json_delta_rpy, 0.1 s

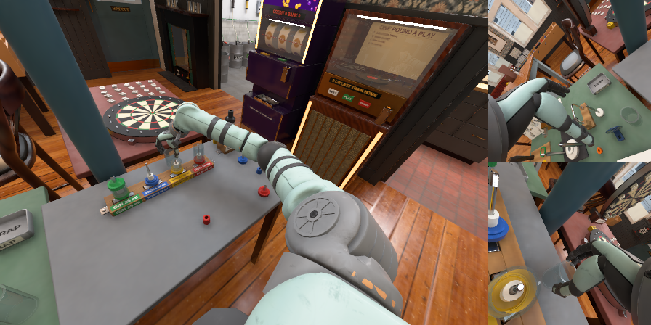R 630 -344 55, 0 0 -100, 95 30 0, 48, tips 12 9 104, 18 70 105, 3 70 105. L 516 205 284, 0 0 -100, -100 0 0, 81, tips 13 10 103, 18 -89 104, 3 -90 105. Base. Head -52 37. Camera 119 -69 515, 40 -63 -67, -78 -61 11

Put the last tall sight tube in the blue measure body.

{"right": {"position": {"x": 0.3, "y": 0.2, "z": -0.4}, "grip": 0.46}}
